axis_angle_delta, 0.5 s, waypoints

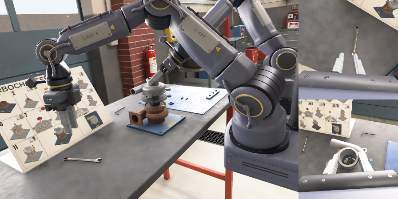R 478 97 192, 69 32 -65, 41 -91 0, 49. L 509 480 138, 0 -1 -100, 43 -90 1, 22. Base. Camera -55 775 394, 61 -73 -32, -78 -61 -10

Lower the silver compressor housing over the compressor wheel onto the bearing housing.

right position: 0.0 -0.1 -1.2; rotation: 0.15 -0.99 0.01 0.1; gripper: 3.0
left position: 0.0 0.0 0.0
base: 0.0 0.0 0.0
